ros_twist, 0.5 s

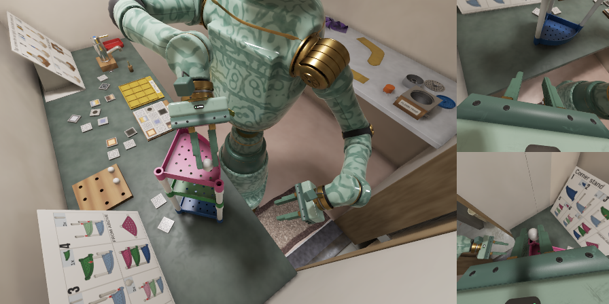R 459 239 399, 42 66 -62, 84 -54 0, 21. L 310 392 118, 53 -49 -69, -71 -70 -5, 40. Base. Camera 587 415 754, -41 -38 -83, -71 70 3

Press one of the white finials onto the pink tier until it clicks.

right_twist: {linear: {x: -0.018, y: 0.031, z: -0.082}, angular: {x: -0.01, y: 0.00, z: 0.10}}
right_gripper: {position: 0.000}
left_twist: {linear: {x: 0.000, y: 0.000, z: 0.000}, angular: {x: 0.00, y: 0.00, z: 0.00}}
left_gripper: {position: 0.040}
cmd_vel: {linear: {x: 0.000, y: 0.000}, angular: {z: 0.000}}
